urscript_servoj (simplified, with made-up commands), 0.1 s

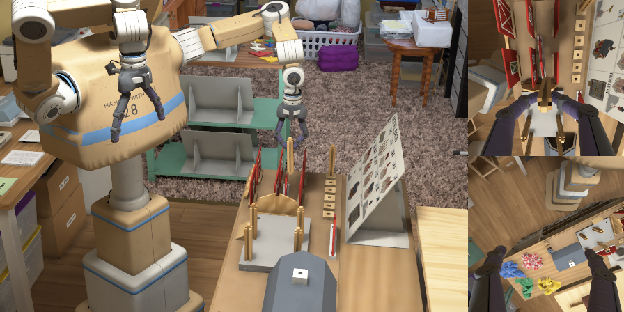R joints 158 18 -126 93 -84 61 56, 336 -233 535, 0 0 -100, 0 100 0, 126, tips 0 -74 146, 0 74 147. L joints 114 55 -120 110 -76 9 -7, 352 383 244, -1 0 -100, 87 50 -1, 12, tips 0 14 145, 0 -15 146. Torso joints 619. Base. Camera 1390 -1187 1181, -56 69 -46, 78 62 -1
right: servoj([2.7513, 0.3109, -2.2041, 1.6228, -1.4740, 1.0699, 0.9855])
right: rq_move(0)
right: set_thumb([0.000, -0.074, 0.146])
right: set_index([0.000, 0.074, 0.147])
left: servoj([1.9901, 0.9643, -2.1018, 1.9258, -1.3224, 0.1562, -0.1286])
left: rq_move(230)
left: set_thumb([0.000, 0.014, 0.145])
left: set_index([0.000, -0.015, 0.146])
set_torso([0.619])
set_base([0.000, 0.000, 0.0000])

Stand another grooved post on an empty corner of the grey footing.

right: servoj([2.7515, 0.3122, -2.2030, 1.6241, -1.4736, 1.0692, 0.9867])
left: servoj([1.9476, 0.8580, -2.0323, 2.0282, -1.3059, 0.1531, 0.0856])
left: rq_move(255)
left: set_thumb([0.000, -0.008, 0.134])
left: set_index([0.000, 0.017, 0.128])
